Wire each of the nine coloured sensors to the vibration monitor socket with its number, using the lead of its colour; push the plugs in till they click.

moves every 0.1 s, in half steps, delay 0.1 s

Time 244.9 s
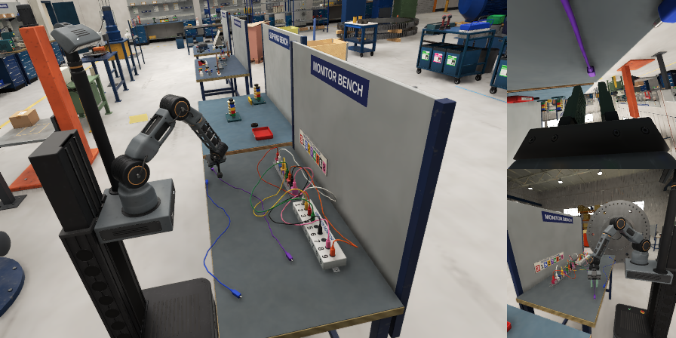C529 R426700628468571563411500454023e409595561

hold
hold
R489516518
R479532535
R481538535
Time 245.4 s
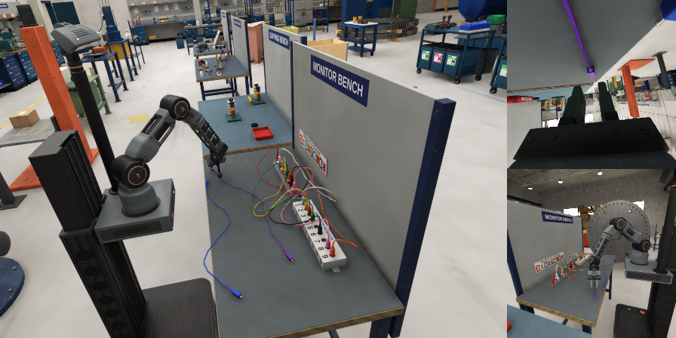C529 R426701629468571563411500454023e409596563

R487532524
R494522510
R498514502500502500500
R500508498
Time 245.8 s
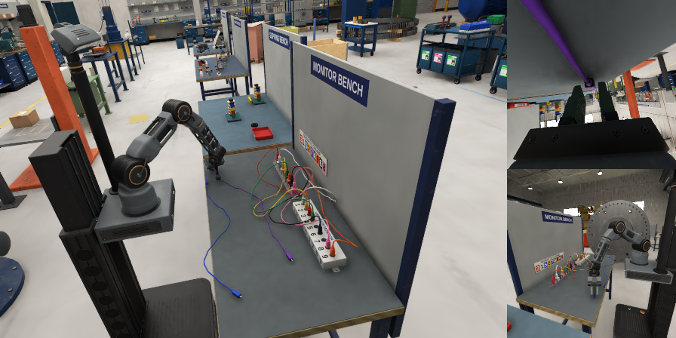C529 R422708635468571563411500454023e409602568

hold
hold
R502500500500500500476
hold
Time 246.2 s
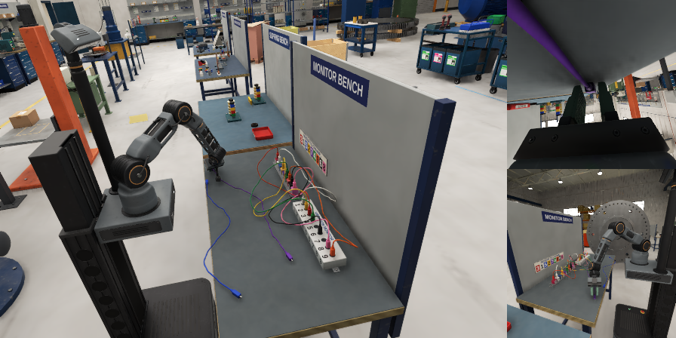C529 R422710635468571563411500455023e409603568

R500500500
hold
hold
hold
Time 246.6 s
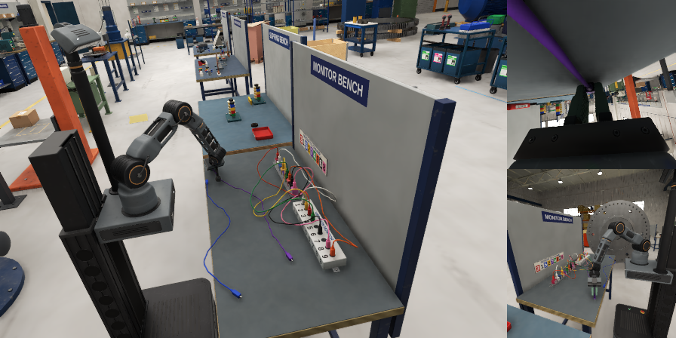C529 R422710635468571563411500455013e409603568

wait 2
R512478496496492488500
R526456493491482476500
R538446487489480470500
R547446484489484468500
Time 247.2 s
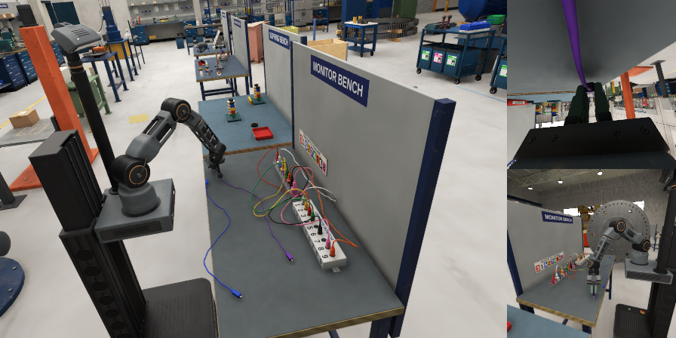C529 R425705634471575559414506449013e407599566

R553450480489486468500
R555452476489486466500
R563452474489488466500
R567454472489490466500
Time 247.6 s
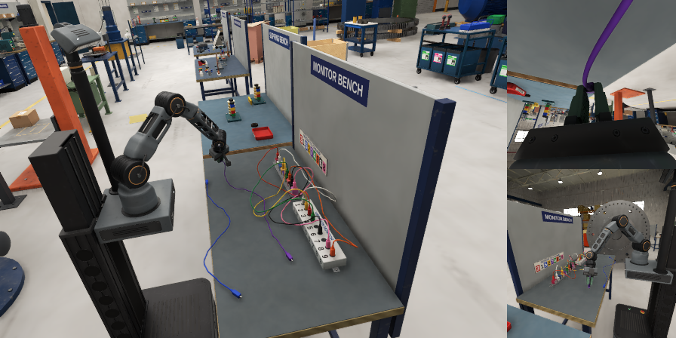C529 R435695630482585550423520439013e405591560

R569460470489490466500
R571462468489490466500
R575464466489490466500
R577466467487490466500
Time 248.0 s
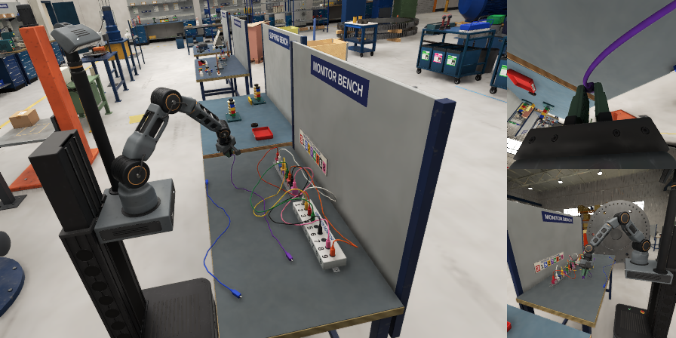C529 R452684623504591542437535430013e404585555

R579470467485490465500
R579474465485490465500
R579480465485490465500
R579484465483488467500
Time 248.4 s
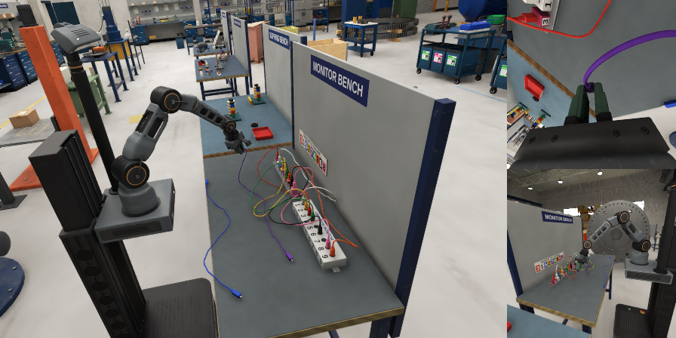C529 R469678615525591534453542422013e405584551

R579490467481488469500
R579496467481488469500
R575502468481486471500
R573508470479484473500
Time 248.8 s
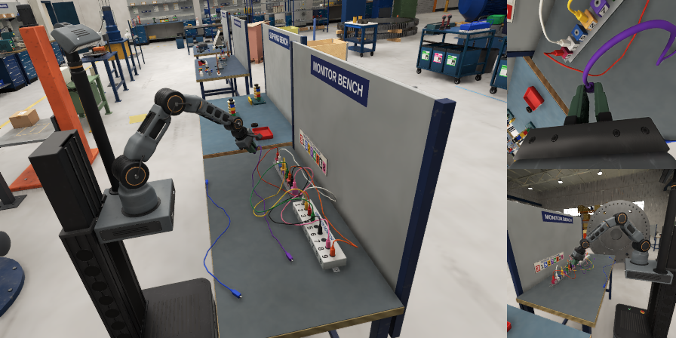C529 R487675608544587525471540413013e409586550

R569514472477484473500
R565520474477484475500
R561528478477482477500
R559534480477480479500
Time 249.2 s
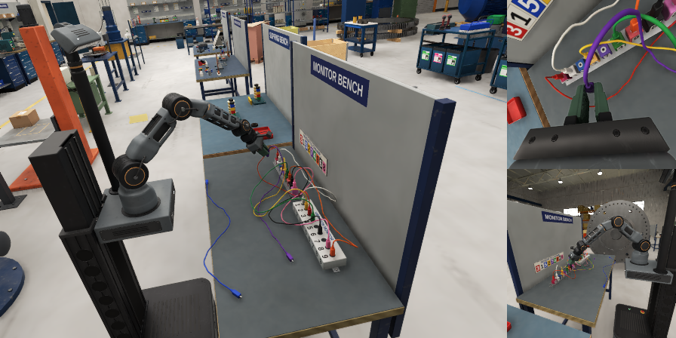C529 R502678602557580517489528405013e415592551

R553542484475478481500
R546546488475478481500
R540548491477480483500
R532546495480482487500
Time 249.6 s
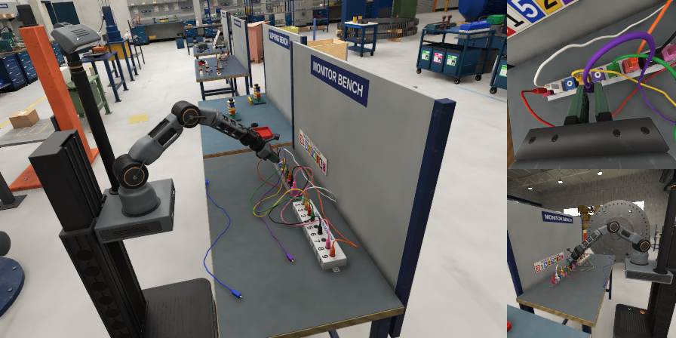C529 R513685598565575513506512401013e422602553

R516528499488488494500
hold
hold
hold
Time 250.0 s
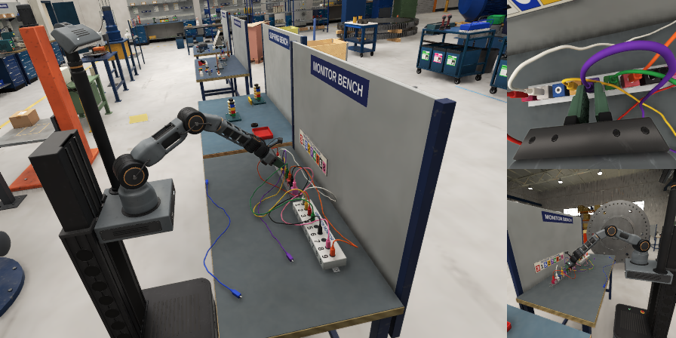C529 R518692597570571512517500401013e425608554

R500502500
hold
hold
hold
R512512500500500498500
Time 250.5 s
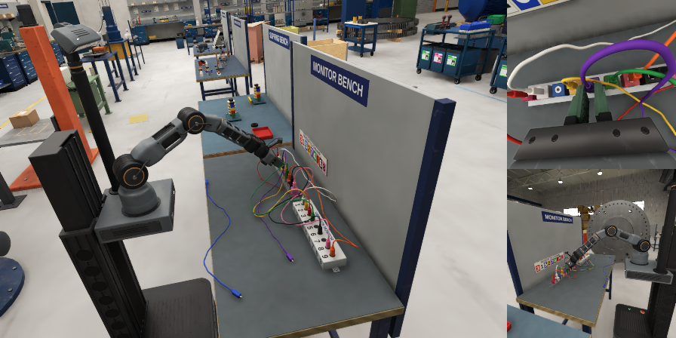C529 R518693597570571512517500401013e425608554

R522524503
R518524503
R506516500
R500516500
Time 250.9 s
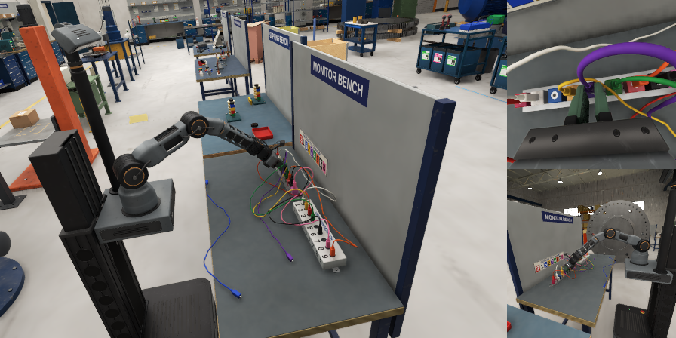C529 R521697598570570512517500401013e427613554

R500520500500500502500
R500528500
R498536498500500504500
R500546498500500506500
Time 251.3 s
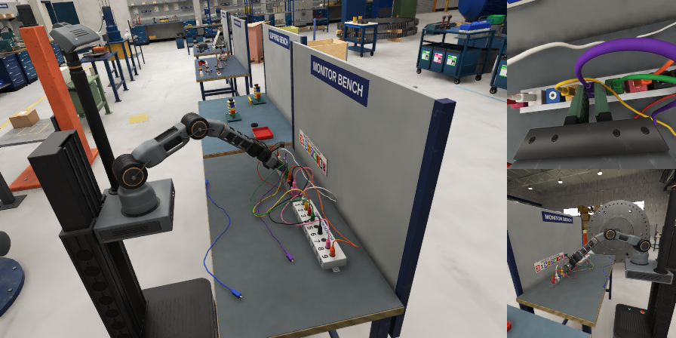C529 R521698598571570512517500401013e428615555

R500554498498500508500
R500552498498500510500
hold
hold
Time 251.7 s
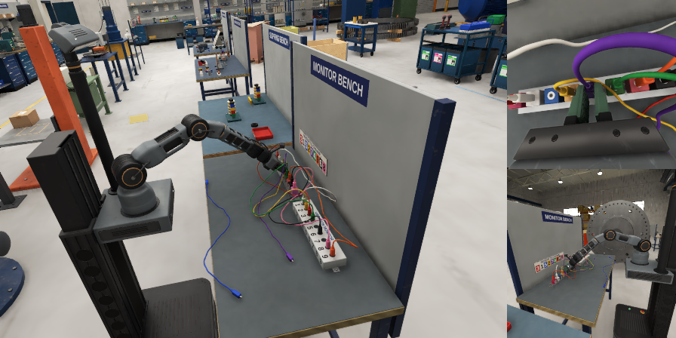C529 R522700598571570512517500401013e428617555

hold
R498554498
R498558498498500510500
R498560498
hold
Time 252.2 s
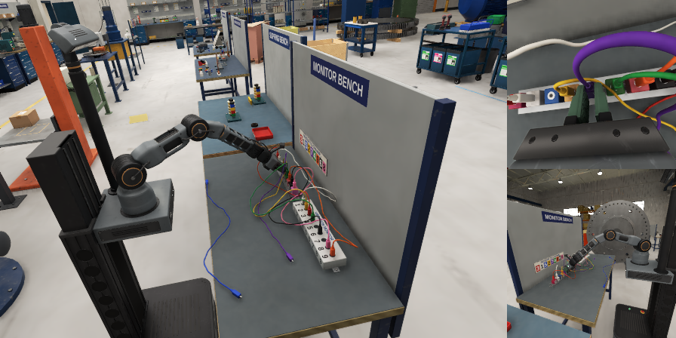C529 R522700598571569512517500401013e428617555

hold
R500528498498500508500
R500502500498500504500
R500496500500500502500
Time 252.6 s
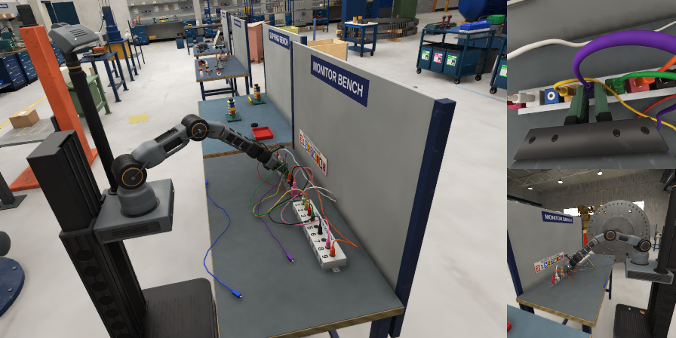C529 R522700598571569512517500401013e428616555

R500494500
hold
hold
R500498500500500500511
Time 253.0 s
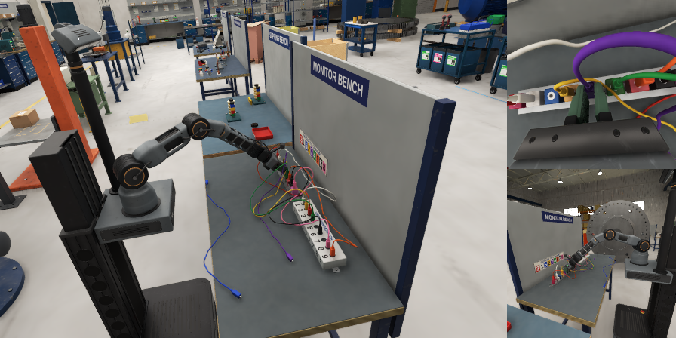C529 R522700598570570512517500401013e428615555

R500500500
R500502500
hold
hold
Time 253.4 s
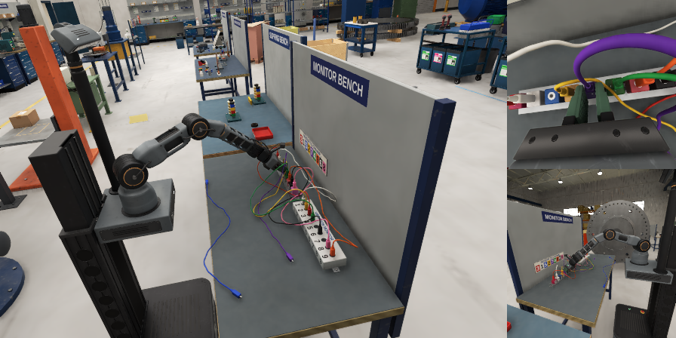C529 R522699598570570512517500401020e428616555

hold
hold
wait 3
R500502498
hold
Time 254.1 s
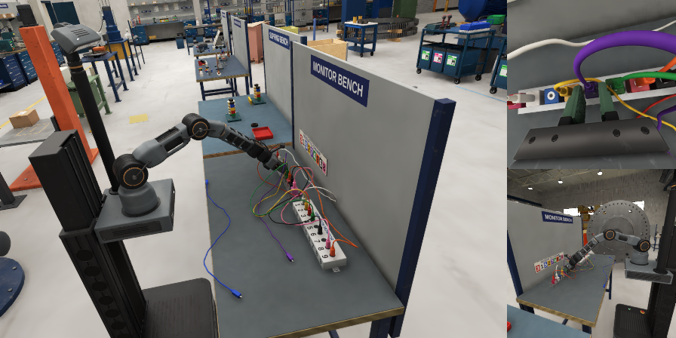C529 R522700598570570512517500401023e428616555

hold
hold
R492492498
R484482495498498500500
R480462497488490500500
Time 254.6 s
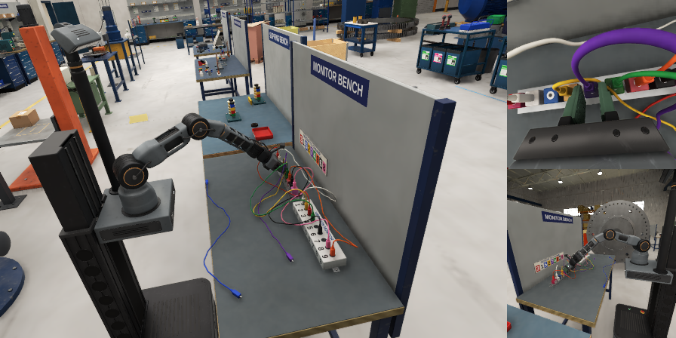C529 R521700598570570512517500401024e428615555

R480446497478482499500
R478436489474478499500
R479432481470478499500
R481432471470478499500
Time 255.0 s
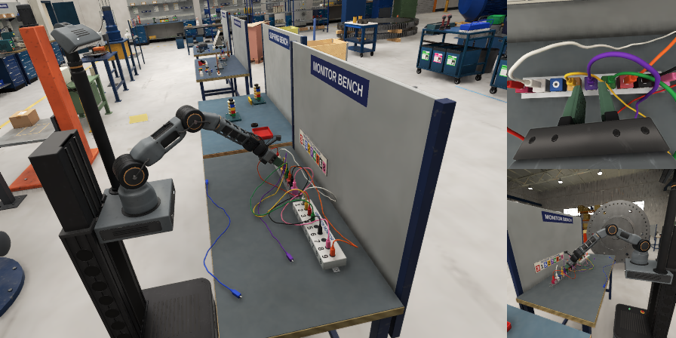C529 R517689596569571510528487405024e423604553

R481436463470478501500
R484438451468478503500
R486440444468480503500
R488442434468480503500
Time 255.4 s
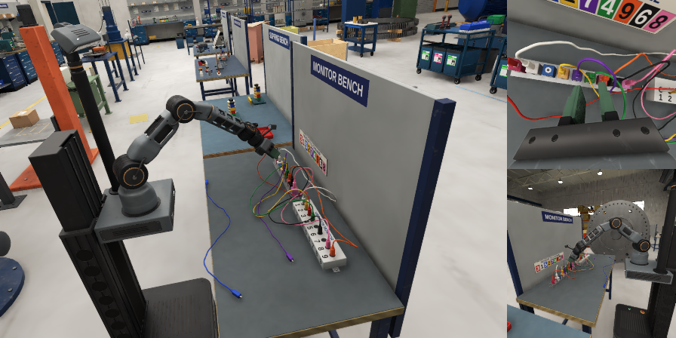C529 R512674588568574505543466417024e417592548

R489446422468480505500
R491450410468480507500
R493456404468482507500
R495460398468484507500
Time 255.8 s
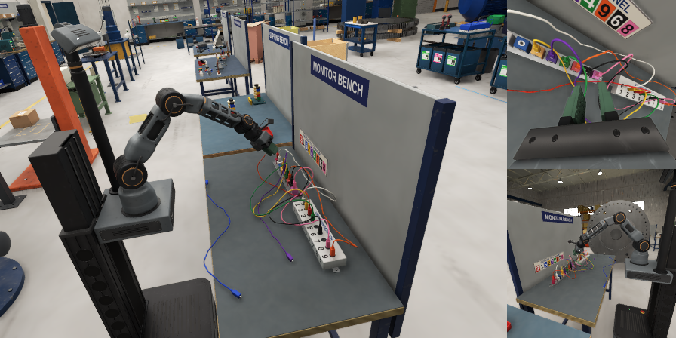C529 R509662571565576497557450435024e411582539

R495468394468484509500
R498476390468486511500
R500484390470488511500
R502490388470488511500
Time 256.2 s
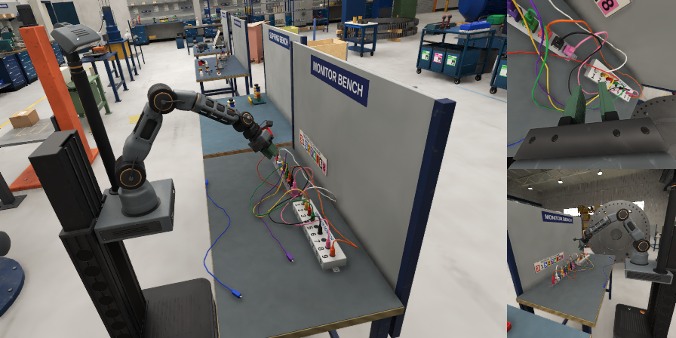C529 R508655548560579486567441455024e407576530

R502496388470490513500
R502504390472492513500
R502512390471490515500
R502520388469490517500
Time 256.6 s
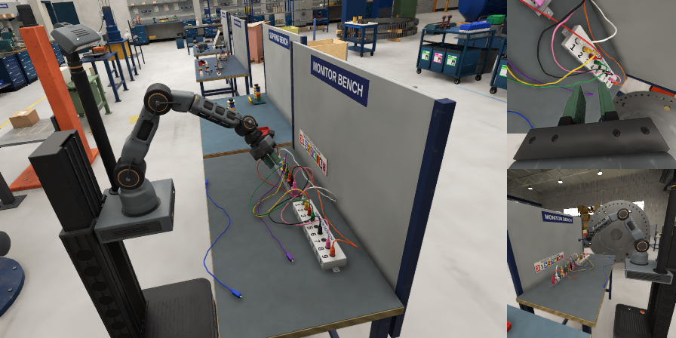C529 R508654524554580473576440475024e407575523

R504526388469490519500
R503534396471490521500
R503542398471490523500
R505550406473488523500
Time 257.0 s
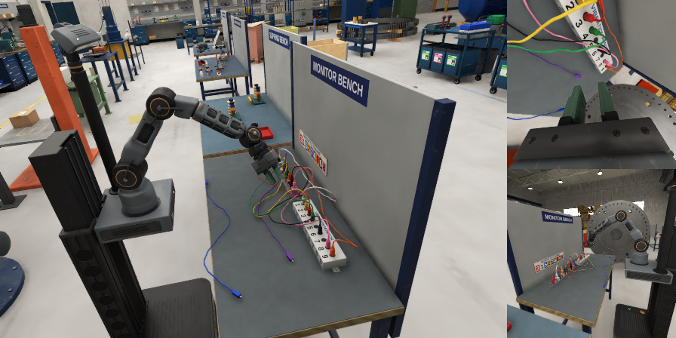C529 R509659499545580460586449494024e412578517

R505556414473486523500
R503564422473486523500
R502568432475486523500
R502574440475484523500
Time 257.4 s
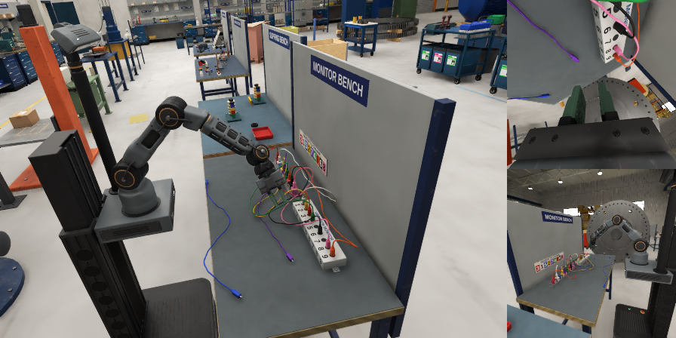C529 R509672480535578448593466512024e421586511

R502578448477482523500
R503580460479482523500
R503578470479482521500
R501570478483482517500
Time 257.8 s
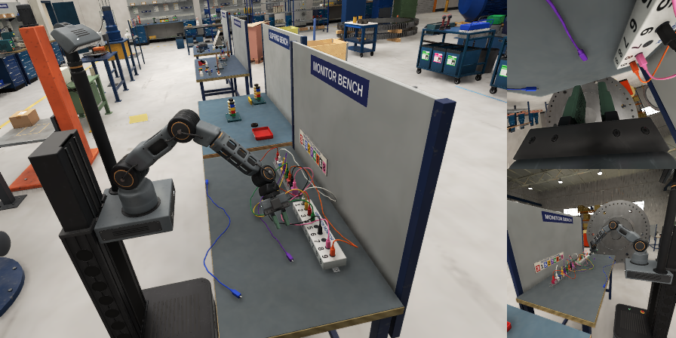C529 R510688468528574439595487528024e430598507

R501556484488486514500
R500530494
R500510500498498502500
hold
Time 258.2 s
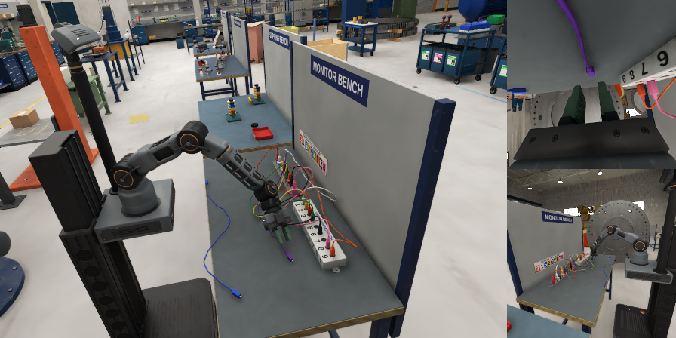C529 R510701464527571435593500538024e435607506

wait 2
R500500500
hold
R500498500
hold
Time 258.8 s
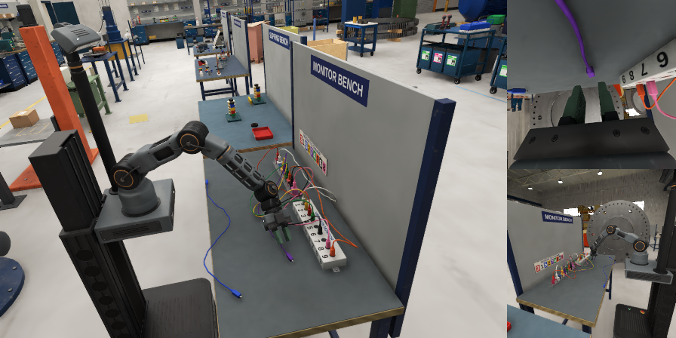C529 R510701464527571435592500538024e435607506

hold
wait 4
R507516480
R513532462500498500500
R513538464
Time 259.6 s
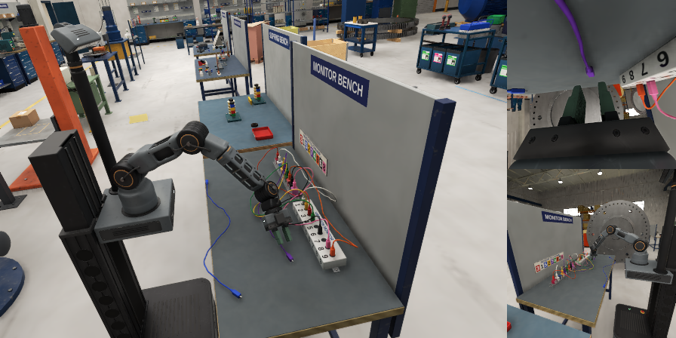C529 R511701463527571435592500538024e436608505

R511532476
R506524490
R502516496
hold
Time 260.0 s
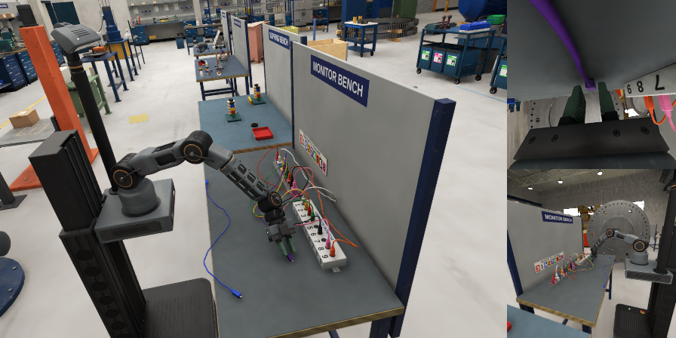C529 R513709457528571435592500539024e438615502

hold
R500500500
R500500500500500500476
hold
hold
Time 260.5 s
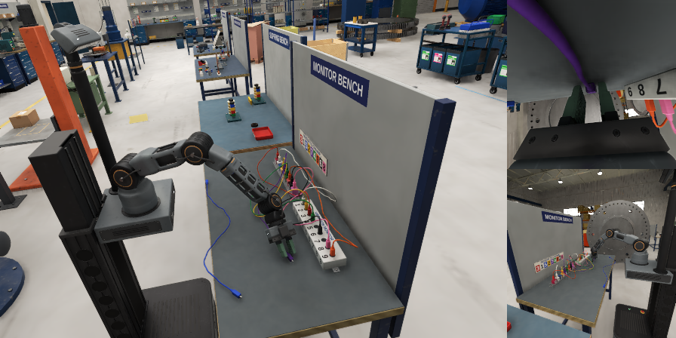C529 R513710457528571435592500539024e439616501

hold
hold
hold
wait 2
R500476490506510492500
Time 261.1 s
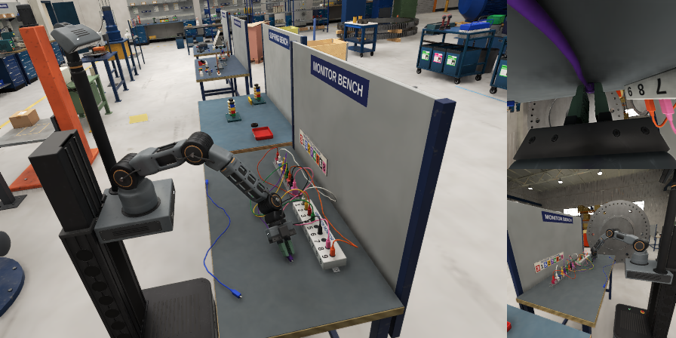C529 R513710457528571435592500539013e439616501

R503452478515520484500
R505442474521522483500
R509444478521522483500
R509444480521524481500
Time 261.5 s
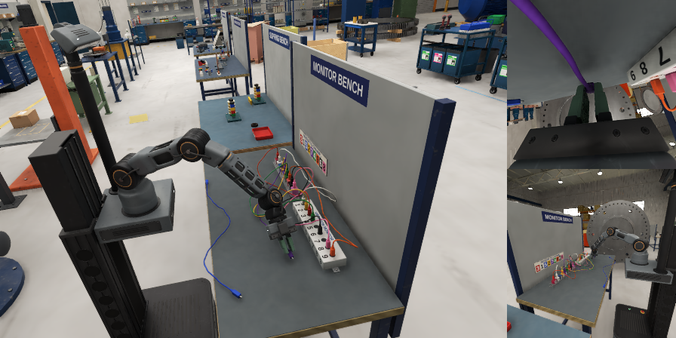C529 R513702454527574439595488528013e436611499

R509448484521522481500
R508454488523522479500
R510458492523522479500
R512458494523520481500
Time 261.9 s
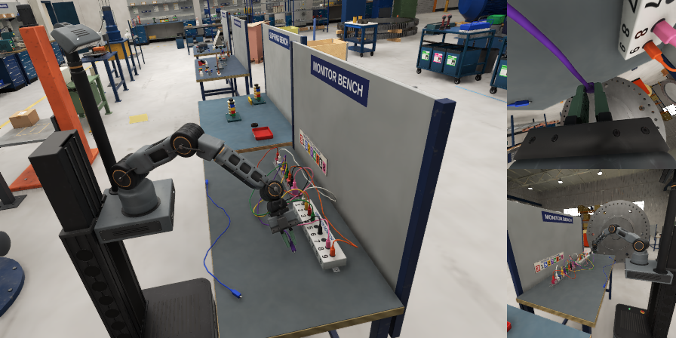C529 R515690450529579446595471508013e432605496

R512462496525520481500
R512468500525520481500
R514472504525518481500
R516476507525518481500
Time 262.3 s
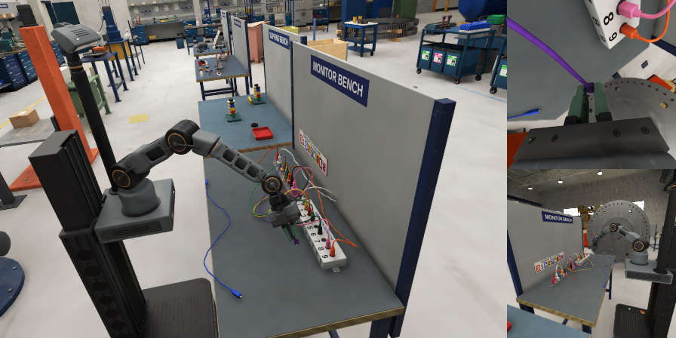C529 R517683449533583455590459489013e430601494

R514480508527518481500
R516484513527518481500
R518488515527518483500
R517494517527516485500
